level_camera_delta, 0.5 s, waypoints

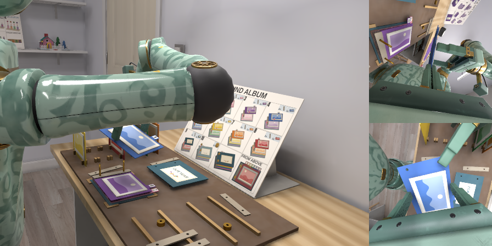R -128 232 782, -29 94 19, 57 0 82, 95. L -156 226 855, 15 24 -96, 28 -94 -19, 1. Camera 401, 1 25 97, 100 -5 0

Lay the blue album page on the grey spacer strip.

R499504501500500500460 L500500500500500500499
